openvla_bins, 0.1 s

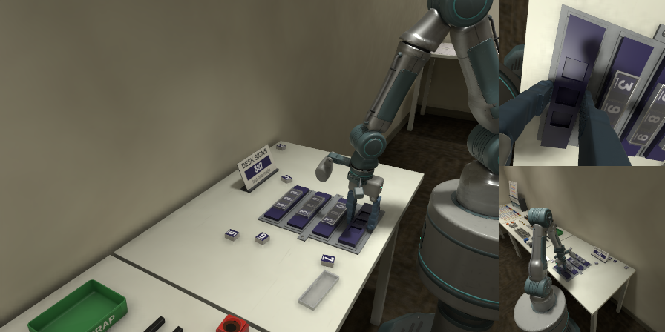R 299 153 1168, -3 88 48, -84 -29 47, 47. Base. Camera 678, -1 -90 -44

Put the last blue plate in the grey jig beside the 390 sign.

127 128 128 128 128 129 110 128 128 128
